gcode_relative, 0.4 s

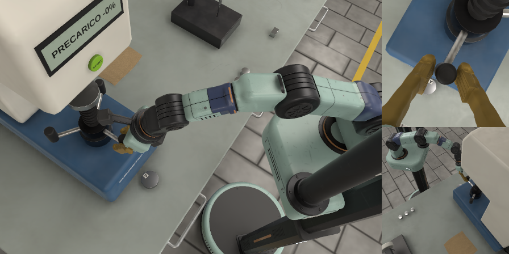R 144 497 1065, 23 41 -88, 87 -49 0, 26. Camera -152 468 1712, 42 -18 -89, -20 -97 10

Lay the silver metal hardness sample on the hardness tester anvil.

G91 G1 X-26.6 Y-45.8 Z10.3 A3.8 B5.8 C4.1 S78.4
